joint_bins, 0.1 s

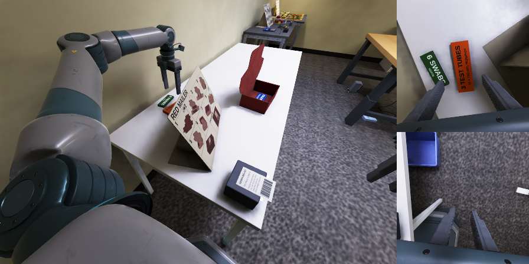R joints 124 44 -122 111 111 -76 59, 558 -252 168, 0 0 -100, -1 -100 0, 36. L joints 110 61 -114 68 101 -88 2, 637 606 131, 0 1 -100, -5 -100 -1, 86. Torso joints 541. Base. Head 36 45. Camera 121 49 538, 57 41 -71, 59 -81 0

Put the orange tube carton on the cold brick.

128 128 128 128 128 128 128 71 120 128 129 130 127 135 129 172 128 128 128 128 128 128
